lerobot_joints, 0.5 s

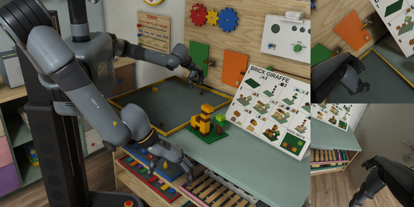R joints 1 146 -42 144 -17 -12 145, 395 -315 871, 0 0 -100, 100 0 0, 96, tips 17 -13 122, 29 106 123, 6 107 125, -18 107 121. L joints -9 71 -6 128 29 -85 83, 479 425 842, 0 0 -100, -70 -72 0, 39, tips 17 -19 123, 26 -74 125, 6 -75 124, -13 -40 67. Torso joints 565. Base. Camera 438 -987 1464, -11 88 -47, 99 12 -1
{"right_j1.pos": 1.0, "right_j2.pos": 146.4, "right_j3.pos": -42.0, "right_j4.pos": 143.7, "right_j5.pos": -16.9, "right_j6.pos": -11.8, "right_j7.pos": 145.1, "right_grip.pos": 100, "right_thumb_x.pos": 16.8, "right_thumb_y.pos": -12.7, "right_thumb_z.pos": 121.9, "right_index_x.pos": 29.1, "right_index_y.pos": 106.0, "right_index_z.pos": 123.5, "right_middle_x.pos": 5.6, "right_middle_y.pos": 107.0, "right_middle_z.pos": 124.6, "right_ring_x.pos": -18.0, "right_ring_y.pos": 106.8, "right_ring_z.pos": 121.1, "left_j1.pos": -8.5, "left_j2.pos": 71.0, "left_j3.pos": -6.3, "left_j4.pos": 128.1, "left_j5.pos": 29.5, "left_j6.pos": -84.7, "left_j7.pos": 82.7, "left_grip.pos": 41, "left_thumb_x.pos": 17.2, "left_thumb_y.pos": -18.9, "left_thumb_z.pos": 123.3, "left_index_x.pos": 26.0, "left_index_y.pos": -74.4, "left_index_z.pos": 124.9, "left_middle_x.pos": 5.6, "left_middle_y.pos": -74.5, "left_middle_z.pos": 124.2, "left_ring_x.pos": -13.1, "left_ring_y.pos": -40.4, "left_ring_z.pos": 66.9, "t1.pos": 565.5, "forward.pos": 0.0, "left.pos": 0.0, "turn_left.pos": 0.0}

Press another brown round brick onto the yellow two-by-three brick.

{"right_j1.pos": 1.3, "right_j2.pos": 146.5, "right_j3.pos": -42.3, "right_j4.pos": 143.8, "right_j5.pos": -17.0, "right_j6.pos": -11.9, "right_j7.pos": 145.1, "right_grip.pos": 100, "right_thumb_x.pos": 16.8, "right_thumb_y.pos": -12.7, "right_thumb_z.pos": 121.9, "right_index_x.pos": 29.1, "right_index_y.pos": 105.9, "right_index_z.pos": 123.5, "right_middle_x.pos": 5.6, "right_middle_y.pos": 107.0, "right_middle_z.pos": 124.6, "right_ring_x.pos": -18.0, "right_ring_y.pos": 106.8, "right_ring_z.pos": 121.1, "left_j1.pos": 2.4, "left_j2.pos": 68.5, "left_j3.pos": -13.3, "left_j4.pos": 101.2, "left_j5.pos": 29.4, "left_j6.pos": -76.3, "left_j7.pos": 81.3, "left_grip.pos": 41, "left_thumb_x.pos": 17.2, "left_thumb_y.pos": -18.6, "left_thumb_z.pos": 123.4, "left_index_x.pos": 26.0, "left_index_y.pos": -74.5, "left_index_z.pos": 124.0, "left_middle_x.pos": 5.6, "left_middle_y.pos": -74.7, "left_middle_z.pos": 124.3, "left_ring_x.pos": -13.1, "left_ring_y.pos": -40.4, "left_ring_z.pos": 67.0, "t1.pos": 565.5, "forward.pos": 0.0, "left.pos": 0.0, "turn_left.pos": 0.0}
